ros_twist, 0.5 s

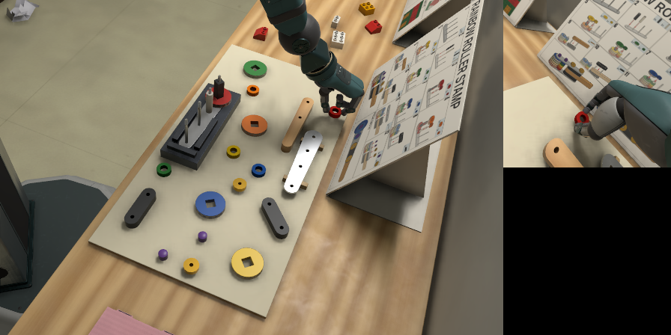R 717 -123 37, 5 12 -99, 92 -38 0, 12, tips 15 27 124, 15 65 125, 6 44 68. Base. Camera 289 -805 763, 22 59 -78, 97 -24 10

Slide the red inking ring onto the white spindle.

twist: {linear: {x: -0.187, y: 0.022, z: 0.073}, angular: {x: -0.01, y: 0.00, z: -0.03}}
gripper: {position: 0.000}
thumb: {thumb_x: 0.001, thumb_y: -0.002, thumb_z: 0.000}
index: {index_x: 0.000, index_y: 0.000, index_z: 0.000}
middle: {middle_x: 0.000, middle_y: 0.000, middle_z: -0.008}
cmd_vel: {linear: {x: 0.000, y: 0.000}, angular: {z: 0.000}}
